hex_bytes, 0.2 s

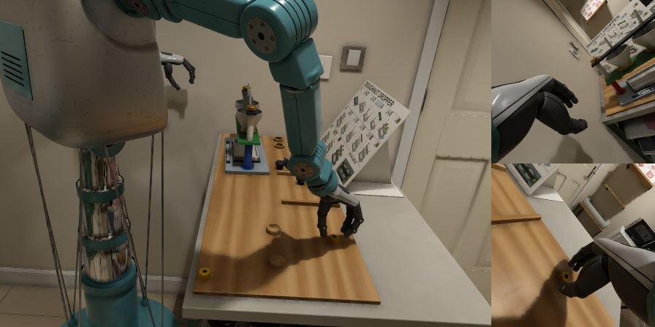R 238 489 748, 0 100 0, 96 0 28, 39, tips 15 20 125, 21 74 125, 4 73 125. L -204 320 1404, 39 91 16, -85 42 -33, 39, tips 15 -20 125, 21 -73 126, 4 -74 125. Base. Camera 532, 3 41 91, 100 -7 0

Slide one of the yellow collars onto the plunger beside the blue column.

7F88088A07E57FC7FE99480080080080080080080080080080080080080080080097B800800800800800800800800800800800800
